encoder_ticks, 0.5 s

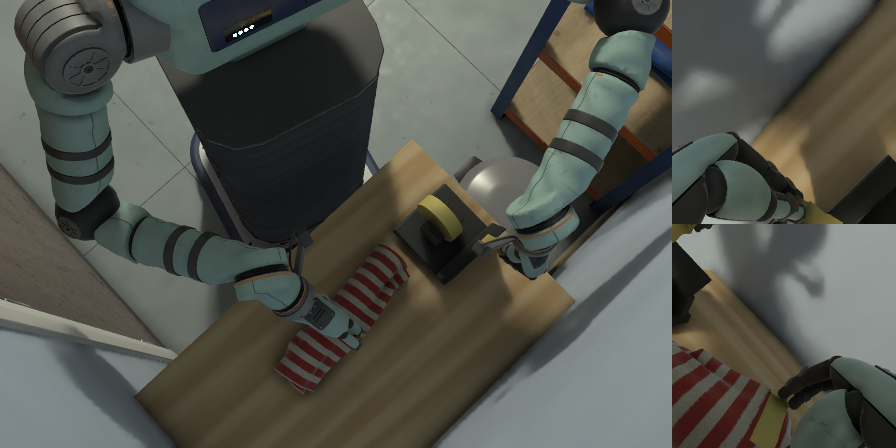R joints 17 25 -30 111 44 -80 46, 434 -102 81, 3 12 -99, 93 37 7, 61, tips 13 4 105, 18 77 106, 3 77 105. L joints 66 49 -75 92 95 -89 101, 466 169 119, -46 -12 -88, -85 -24 47, 0, tips 12 -35 106, 16 -44 106, 4 -40 106. Torso joints 374. Base. Camera 533 -165 1335, -18 10 -98, 48 88 0
2238,2335,1702,3307,2551,1135,2570,61,13,4,105,18,77,106,3,77,105,2798,2606,1192,3100,3132,1037,3193,0,12,-35,106,16,-44,106,4,-40,106,374,0,0,2048

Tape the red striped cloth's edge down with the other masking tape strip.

2246,2328,1697,3269,2527,1186,2546,46,13,11,105,18,69,106,3,68,105,2798,2606,1192,3100,3132,1037,3193,0,15,-59,96,16,-28,99,4,-33,102,374,0,0,2048
